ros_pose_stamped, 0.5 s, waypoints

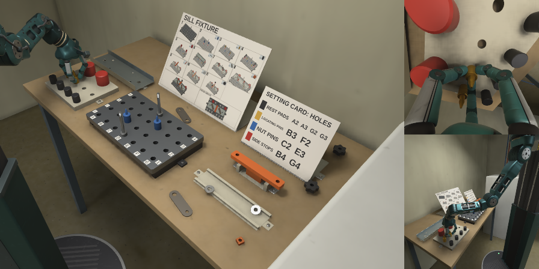R 555 -102 45, 0 0 -100, -49 87 0, 20, tips 0 -18 153, 15 9 152, -18 10 153. Base. Camera -673 -492 776, 75 -8 -66, -9 -100 1
pose: {position: {x: 0.5548, y: -0.1019, z: 0.0451}, orientation: {x: 0.255, y: -0.967, z: 0.002, w: 0.001}}
gripper: {position: 0.0204}
thumb: {thumb_x: 0.0000, thumb_y: -0.0179, thumb_z: 0.1526}
index: {index_x: 0.0150, index_y: 0.0087, index_z: 0.1523}
middle: {middle_x: -0.0175, middle_y: 0.0101, middle_z: 0.1525}
base: {forward: 0.0000, left: 0.0000, turn_left: 0.000}

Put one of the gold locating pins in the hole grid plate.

pose: {position: {x: 0.5542, y: -0.1038, z: 0.0622}, orientation: {x: 0.251, y: -0.968, z: 0.003, w: 0.002}}
gripper: {position: 0.0036}
thumb: {thumb_x: 0.0000, thumb_y: -0.0048, thumb_z: 0.1467}
index: {index_x: 0.0021, index_y: 0.0007, index_z: 0.1446}
middle: {middle_x: -0.0011, middle_y: 0.0004, middle_z: 0.1447}
base: {forward: 0.0001, left: 0.0000, turn_left: 0.000}
